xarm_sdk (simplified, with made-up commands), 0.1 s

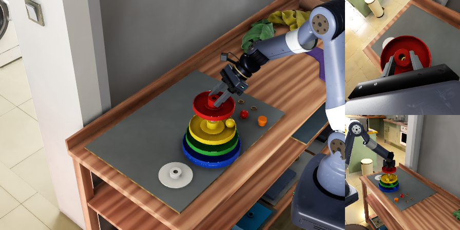R 532 -86 243, 49 46 -74, 69 -73 0, 41. Base. Camera 63 1135 1280, 35 -67 -65, -89 -46 0
arm.set_servo_cartesian([531.7, -86.5, 243.3, 179.6, -41.9, 43.7])
arm.set_gripper_position(315)
base.move(0.0, 0.0, 0.0)

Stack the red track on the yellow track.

arm.set_servo_cartesian([530.9, -86.9, 212.4, 179.6, -41.8, 43.7])
arm.set_gripper_position(283)
